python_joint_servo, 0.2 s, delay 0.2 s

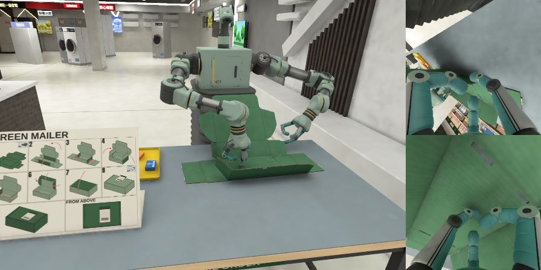R joints 80 20 -97 85 -120 85 31, 527 -39 17, 1 14 -99, -98 -17 -3, 11, tips 0 3 145, 16 9 108, -17 10 108. L joints 42 73 -61 116 -91 59 108, 385 242 43, 10 -67 -74, -9 73 -67, 10, tips 0 0 147, 16 -9 108, -17 -10 108. Torso joints 326. Base. Camera 1438 -387 553, -90 18 -39, 19 98 2
right.servo_j([1.403, 0.344, -1.689, 1.483, -2.095, 1.482, 0.547])
right.gripper.move(0.011)
right.move_thumb(0.000, 0.003, 0.145)
right.move_index(0.016, 0.009, 0.108)
right.move_middle(-0.017, 0.010, 0.108)
left.servo_j([0.725, 1.268, -1.072, 2.023, -1.594, 1.022, 1.884])
left.gripper.move(0.010)
left.move_thumb(0.000, 0.000, 0.147)
left.move_index(0.016, -0.009, 0.108)
left.move_middle(-0.017, -0.010, 0.108)
torso.move(0.326)
base.move(0.000, 0.000, 0.000)

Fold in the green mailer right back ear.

right.servo_j([1.379, 0.339, -1.694, 1.470, -2.101, 1.467, 0.553])
right.gripper.move(0.021)
right.move_thumb(0.000, -0.018, 0.154)
right.move_middle(-0.016, 0.010, 0.108)
left.servo_j([0.866, 1.107, -1.120, 1.904, -1.629, 1.136, 1.900])
left.move_index(0.017, -0.009, 0.109)
